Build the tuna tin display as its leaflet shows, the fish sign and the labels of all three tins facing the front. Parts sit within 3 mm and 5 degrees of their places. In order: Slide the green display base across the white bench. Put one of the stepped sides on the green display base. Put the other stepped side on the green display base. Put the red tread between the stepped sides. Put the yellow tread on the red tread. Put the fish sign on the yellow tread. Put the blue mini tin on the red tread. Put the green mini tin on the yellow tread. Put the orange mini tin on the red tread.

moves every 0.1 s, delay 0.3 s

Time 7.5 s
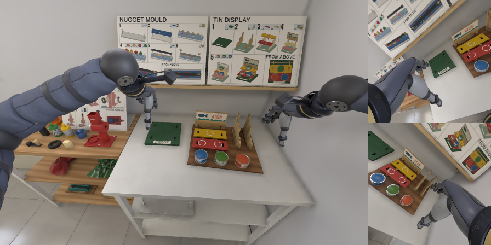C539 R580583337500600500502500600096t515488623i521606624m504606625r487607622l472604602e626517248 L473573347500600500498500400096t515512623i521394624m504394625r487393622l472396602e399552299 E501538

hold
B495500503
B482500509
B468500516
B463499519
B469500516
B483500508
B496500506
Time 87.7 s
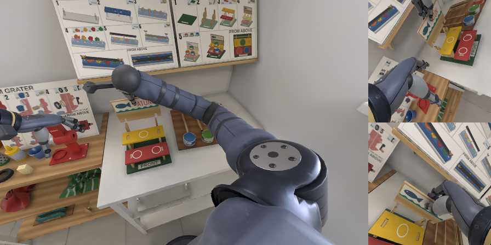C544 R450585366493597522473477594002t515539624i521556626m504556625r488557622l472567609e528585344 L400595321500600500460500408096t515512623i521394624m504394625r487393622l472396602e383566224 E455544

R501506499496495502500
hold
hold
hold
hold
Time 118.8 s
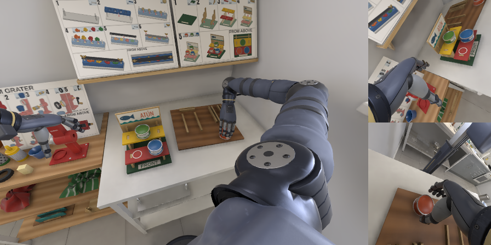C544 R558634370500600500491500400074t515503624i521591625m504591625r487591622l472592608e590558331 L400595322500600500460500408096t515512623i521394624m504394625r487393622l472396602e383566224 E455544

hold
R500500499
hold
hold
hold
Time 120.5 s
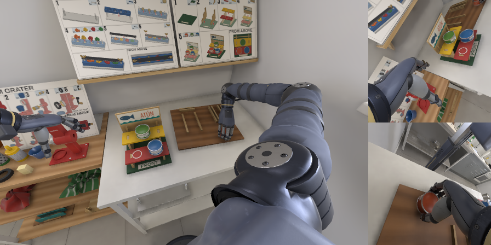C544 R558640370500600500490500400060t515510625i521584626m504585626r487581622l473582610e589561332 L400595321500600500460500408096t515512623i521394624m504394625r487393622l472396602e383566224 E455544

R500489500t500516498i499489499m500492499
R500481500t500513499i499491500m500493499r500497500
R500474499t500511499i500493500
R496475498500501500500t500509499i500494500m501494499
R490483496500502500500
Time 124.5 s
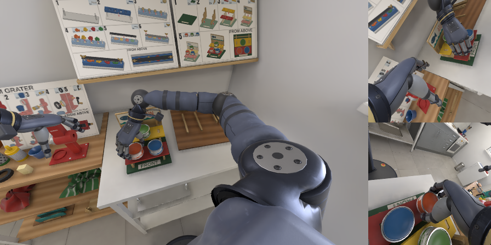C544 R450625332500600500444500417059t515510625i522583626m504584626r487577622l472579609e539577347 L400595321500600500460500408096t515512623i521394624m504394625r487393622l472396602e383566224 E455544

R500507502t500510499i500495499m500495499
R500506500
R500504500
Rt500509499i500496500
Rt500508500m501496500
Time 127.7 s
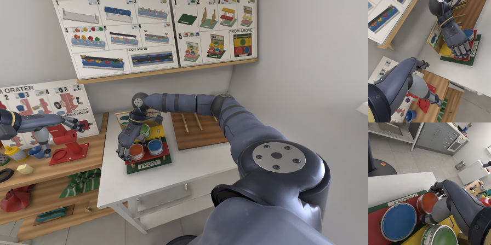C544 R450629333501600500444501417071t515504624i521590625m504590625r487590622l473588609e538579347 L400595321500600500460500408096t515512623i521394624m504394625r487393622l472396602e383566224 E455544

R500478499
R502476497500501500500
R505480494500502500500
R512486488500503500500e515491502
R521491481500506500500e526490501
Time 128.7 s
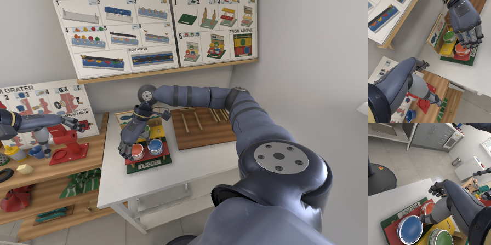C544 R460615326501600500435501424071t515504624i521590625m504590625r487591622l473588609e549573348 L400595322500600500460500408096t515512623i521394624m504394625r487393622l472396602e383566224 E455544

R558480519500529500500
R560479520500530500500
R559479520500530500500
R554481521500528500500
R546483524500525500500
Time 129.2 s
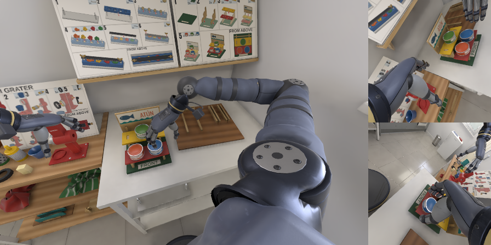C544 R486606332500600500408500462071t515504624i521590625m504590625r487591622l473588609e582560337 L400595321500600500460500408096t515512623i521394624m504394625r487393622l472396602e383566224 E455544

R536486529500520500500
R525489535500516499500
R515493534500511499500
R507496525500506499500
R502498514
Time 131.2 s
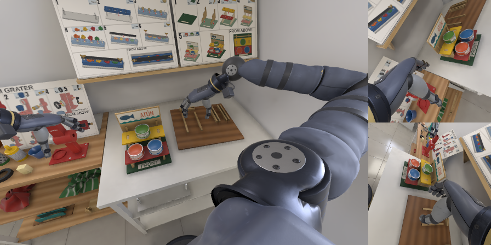C544 R514595354500600500401500515071t515504624i521590625m504590625r487591622l473588609e606543312 L400595321500600500460500408096t515512623i521394624m504394625r487393622l472396602e383566224 E455544

done
